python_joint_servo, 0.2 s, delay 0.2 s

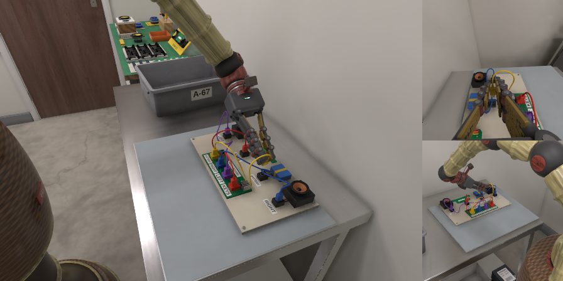R joints -7 56 22 61 -63 70 -43, 744 -139 107, 0 -84 -54, -100 0 0, 14. Torso joints 243. Camera 442 -543 507, 29 75 -59, 93 -36 0
arm.servo_j([-0.131, 0.975, 0.384, 1.070, -1.094, 1.229, -0.750])
arm.gripper.move(0.014)
torso.move(0.243)

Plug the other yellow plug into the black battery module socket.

arm.servo_j([-0.107, 0.958, 0.421, 1.110, -1.129, 1.189, -0.701])
arm.gripper.move(0.000)
